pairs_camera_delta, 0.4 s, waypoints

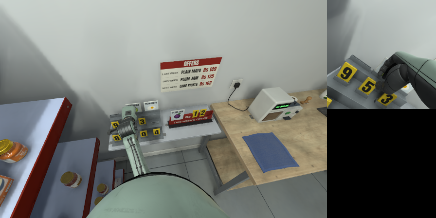R -223 58 868, -6 33 94, -16 -94 31, 19, tips 19 37 149, 27 75 150, 5 75 150, -16 76 145. Base. Head -6 49. Camera 852, 0 -66 -75

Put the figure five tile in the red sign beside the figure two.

position x=-13 y=+24 z=+24 rotation rx=-0.1 ry=-0.4 rz=+0.0 grip=-1 thumb thumb_x=+0 thumb_y=+0 thumb_z=+0 index index_x=+0 index_y=+0 index_z=+0 middle middle_x=+0 middle_y=+0 middle_z=+0 ring ring_x=+0 ring_y=+0 ring_z=+0 | base forward=+0 left=+0 turn_left=+0.0
